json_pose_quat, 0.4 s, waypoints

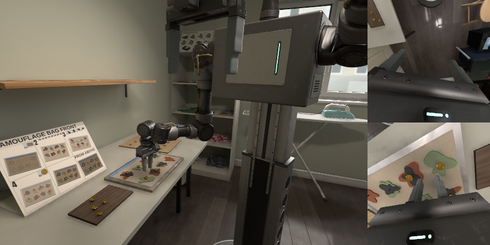R 269 -451 64, 0 0 -100, 98 20 0, 30. L 549 99 540, 0 0 -100, 0 100 0, 110. Base. Camera 803 311 524, -70 -67 -23, -70 72 2
{"right": {"position": [0.269, -0.451, 0.064], "rotation": [0.000, -0.633, -0.774, 0.002], "gripper": 0.030}, "left": {"position": [0.549, 0.099, 0.540], "rotation": [0.000, 0.000, 1.000, 0.000], "gripper": 0.110}, "base": [0.000, 0.000, 0.000]}

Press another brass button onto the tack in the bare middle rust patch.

{"right": {"position": [0.418, -0.448, 0.065], "rotation": [-0.001, -0.495, -0.869, 0.001]}, "left": {"position": [0.550, 0.099, 0.540]}}
